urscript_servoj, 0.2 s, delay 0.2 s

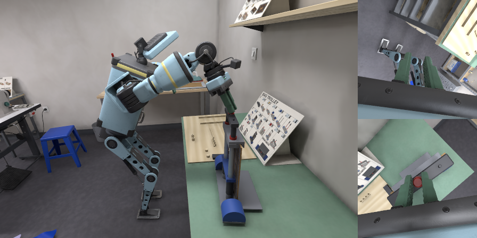R joints 146 75 -93 76 77 -93 -152, 518 -642 1163, 41 -24 -88, -51 -86 0, 17. L joints 90 115 -83 120 -51 60 10, 292 457 934, 20 -55 -81, 29 -76 58, 23. Torso joints 417. Base. Camera 337 -1248 1403, -1 91 -40, 100 -2 -7
servoj([2.5400, 1.3104, -1.6186, 1.3232, 1.3397, -1.6156, -2.6520]) # right
rq_move(216) # right
servoj([1.5725, 2.0145, -1.4422, 2.0922, -0.8890, 1.0485, 0.1691]) # left
rq_move(201) # left
set_torso([0.417])
set_base([0.000, 0.000, 0.0000])

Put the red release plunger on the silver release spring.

servoj([2.5386, 1.3109, -1.6171, 1.3243, 1.3394, -1.6152, -2.6519]) # right
rq_move(183) # right
